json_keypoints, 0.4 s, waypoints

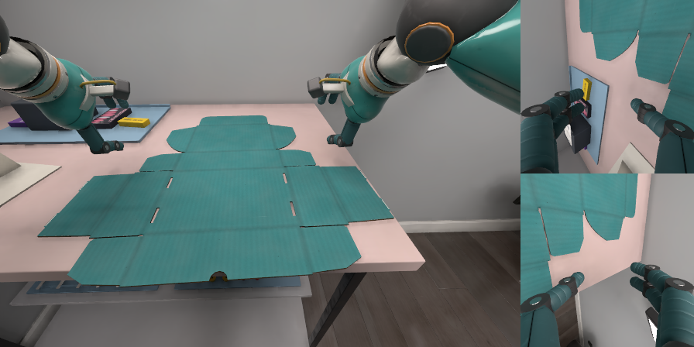R 576 -140 889, 73 7 -68, 68 8 73, 65, tips 0 -42 145, 12 40 146, -12 40 146. L 554 276 887, 72 12 -69, -68 -9 -73, 66, tips 0 43 146, 12 -41 147, -12 -41 147. Base. Head 0 38. Camera 194 0 1047, 79 0 -62, 0 -100 0
{"right": {"points": [488.0, -148.2, 970.3, 546.8, -143.4, 857.5, 604.4, -136.8, 919.9], "thumb": [0.0, -41.7, 145.4], "index": [11.5, 40.5, 146.4], "middle": [-11.5, 40.5, 146.4]}, "left": {"points": [467.9, 261.0, 970.0, 524.2, 272.1, 856.1, 583.2, 279.6, 918.8], "thumb": [0.0, 42.5, 145.5], "index": [11.5, -41.0, 146.9], "middle": [-11.5, -41.0, 146.9]}, "base": [0.0, 0.0, 0.000], "head": [0.000, 0.664]}

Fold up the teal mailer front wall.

{"right": {"points": [491.0, -145.8, 928.4, 549.4, -141.0, 815.3, 607.4, -134.4, 877.9], "thumb": [0.0, -41.8, 145.3], "index": [11.5, 40.8, 146.5], "middle": [-11.5, 40.8, 146.5]}, "left": {"points": [469.8, 261.1, 927.0, 525.7, 272.2, 812.8, 585.2, 279.7, 875.7], "thumb": [0.0, 42.6, 145.5], "index": [11.5, -41.3, 146.9], "middle": [-11.5, -41.3, 146.9]}}
